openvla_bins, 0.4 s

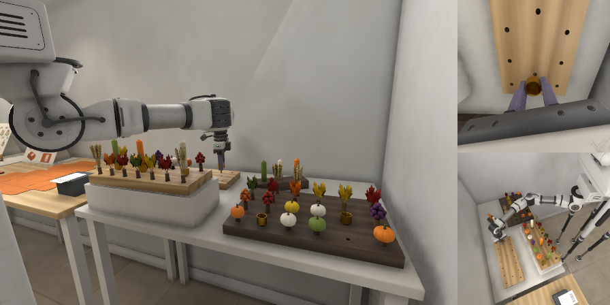R -32 64 1049, 4 97 22, 14 -23 96, 28. Base. Camera 382, -5 -97 -23

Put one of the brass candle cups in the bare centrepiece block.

127 128 131 128 128 128 52 128 128 128
